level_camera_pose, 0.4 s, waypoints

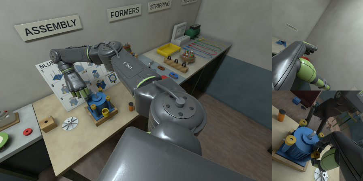R -266 468 420, 5 100 -6, 64 -8 -77, 20, tips 15 29 124, 24 64 125, 7 64 125, -10 40 66, -21 39 59. L -515 17 -210, -75 16 64, 66 29 69, 96, tips 15 12 123, 21 -106 124, 4 -106 125, -13 -107 122, -28 -104 102. Base. Head -65 45. Camera 1428, 0 71 70, 100 0 0
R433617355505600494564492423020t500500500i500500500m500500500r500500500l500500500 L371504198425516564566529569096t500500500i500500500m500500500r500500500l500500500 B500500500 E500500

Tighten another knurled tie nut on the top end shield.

R433617355505600494564492423000t506546475i497479491m499476487r500500495l501501495
